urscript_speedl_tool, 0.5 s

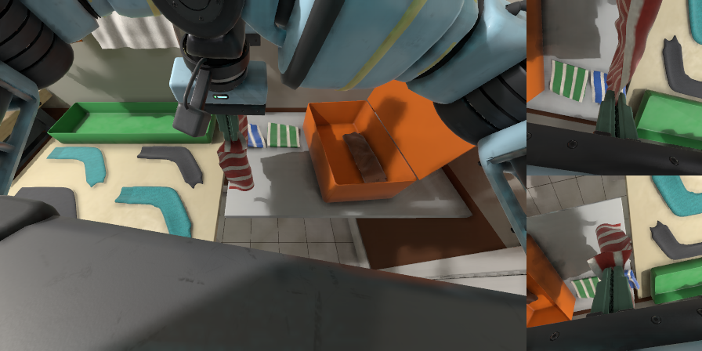R -59 225 237, -7 98 19, -100 -6 -4, 2. L -61 225 415, 0 100 -4, -100 0 -2, 2. Base. Head 9 57. Camera 1302, 0 84 54, 100 0 0

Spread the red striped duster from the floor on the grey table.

speedl(in_tool([0.003, 0.037, 0.019, 0.29, 0.05, -0.04]), a=5) # right
rq_move(255) # right
speedl(in_tool([-0.008, 0.034, 0.014, 0.00, -0.05, 0.01]), a=5) # left
rq_move(255) # left
set_base([0.000, 0.000, 0.000])
set_head([0.00, 0.00])
